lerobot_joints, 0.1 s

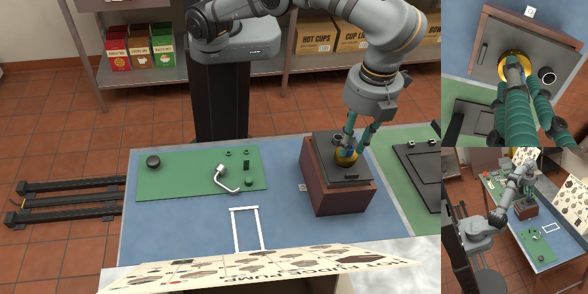R joints 13 -51 50 47 -30 99 34, 589 261 978, 0 0 -100, -45 -89 0, 31. Torso joints 735. Base. Camera 1081 -63 1571, -66 3 -75, 8 100 -3
{"j1.pos": 13.2, "j2.pos": -51.4, "j3.pos": 50.1, "j4.pos": 47.4, "j5.pos": -30.2, "j6.pos": 98.9, "j7.pos": 34.5, "grip.pos": 24, "t1.pos": 734.7, "forward.pos": 0.0, "left.pos": 0.0, "turn_left.pos": 0.0}

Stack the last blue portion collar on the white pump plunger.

{"j1.pos": 13.2, "j2.pos": -51.4, "j3.pos": 50.1, "j4.pos": 47.4, "j5.pos": -30.2, "j6.pos": 99.0, "j7.pos": 34.5, "grip.pos": 30, "t1.pos": 734.7, "forward.pos": 0.0, "left.pos": 0.1, "turn_left.pos": 0.0}
